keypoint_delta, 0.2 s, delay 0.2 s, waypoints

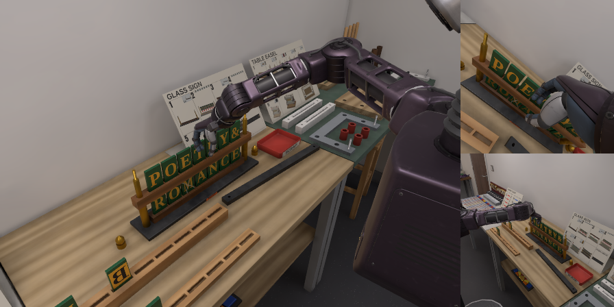R -77 507 735, -5 100 -6, -75 0 66, 28, tips 13 19 105, 20 59 106, 6 60 105, -8 34 55, -18 33 50. Base. Camera 729, -1 58 82, 100 1 0

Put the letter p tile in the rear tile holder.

R446488472501500508508500503t500500500i500499500m500499500r500500500l500500500 B500500500
